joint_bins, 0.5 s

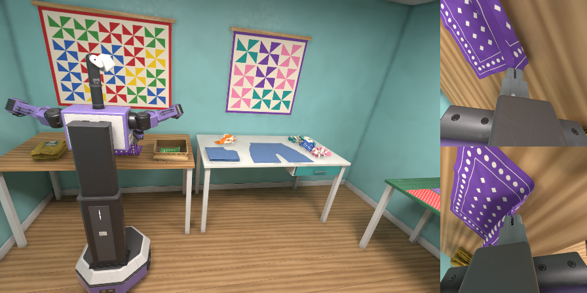R joints 102 50 54 123 52 48 -65, 454 -112 134, 30 31 -90, -63 -64 -43, 2. L joints 114 69 40 126 61 45 95, 448 223 135, 31 -30 -90, -65 62 -43, 1. Torso joints 834. Base. Camera -1305 -464 881, 90 -20 -39, -17 -98 9

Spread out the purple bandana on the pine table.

96 131 118 141 61 129 172 12 97 137 117 141 62 113 175 0 125 128 128 128
